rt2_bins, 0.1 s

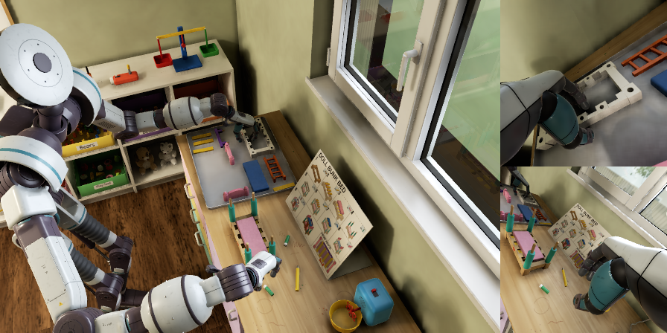R 777 -334 275, 8 13 -99, 56 81 15, 40, tips 22 28 153, 33 88 154, 9 88 154. L 643 599 30, 0 0 -100, -94 -35 0, 41, tips 21 -27 153, 34 -88 155, 9 -88 154. Base. Camera 843 -1106 1564, -8 70 -71, 100 6 -5

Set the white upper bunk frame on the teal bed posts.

0 128 128 128 128 128 128 169 128 128 128 128 128 128 128 128 128 128 128 128 128 128 128 172 128 127 128 128 130 128 128 130 128 128 128 128
